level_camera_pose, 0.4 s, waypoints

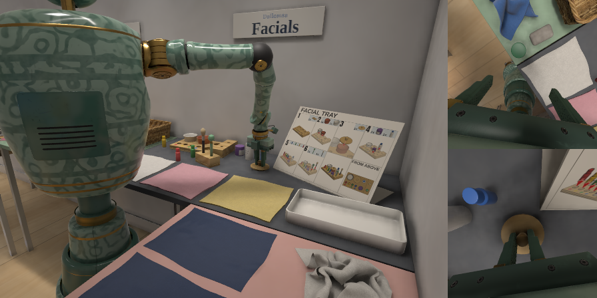R 164 421 1097, 6 100 6, 74 0 -67, 21. L -568 220 1086, 0 100 0, 96 0 27, 110. Base. Camera 448, 0 31 95, 100 -1 0
R541605524506600506574500433021 L358555521500600500596500527110 B500500500

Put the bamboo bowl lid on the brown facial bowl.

R541604524506600506575499434018 B500500501
